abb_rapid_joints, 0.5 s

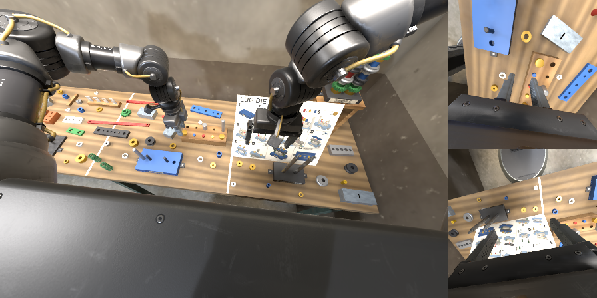R joints 121 11 -113 131 -58 13 -153, 375 -96 298, 0 0 -100, 0 100 0, 110. L joints 95 33 -113 108 -69 -2 73, 488 240 159, 0 -1 -100, 100 -1 0, 32. Torso joints 876. Base. Camera 115 8 704, 48 6 -88, 12 -99 0
T_ROB_R: MoveAbsJ [120.9,11.2,-112.9,131.1,-58.2,12.7,-152.6], vmax, fine, tool0;
T_ROB_R: g_MoveTo 110.0;
T_ROB_L: MoveAbsJ [94.7,33.5,-112.7,107.8,-68.9,-1.9,72.7], vmax, fine, tool0;
T_ROB_L: g_MoveTo 32.4;
Set_torso [876.1];
Set_base [0.0,0.0,0.0];

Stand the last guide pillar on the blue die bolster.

T_ROB_R: MoveAbsJ [121.0,11.3,-112.8,131.1,-58.2,12.9,-152.7], vmax, fine, tool0;
T_ROB_L: MoveAbsJ [92.6,16.1,-110.0,88.0,-69.2,3.5,71.7], vmax, fine, tool0;
Set_torso [874.9];
